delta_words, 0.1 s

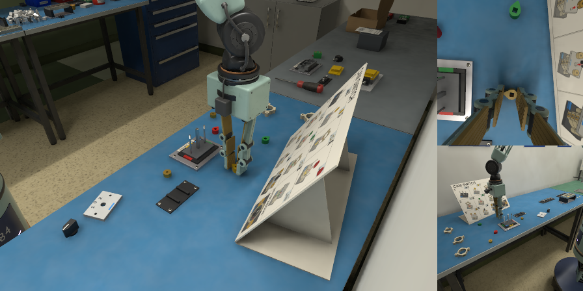R 41 524 640, 0 100 0, 75 0 -66, 26. Base. Camera 553, 0 59 81, 100 1 0

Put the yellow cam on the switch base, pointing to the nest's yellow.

R up 7 close 2 B500500500
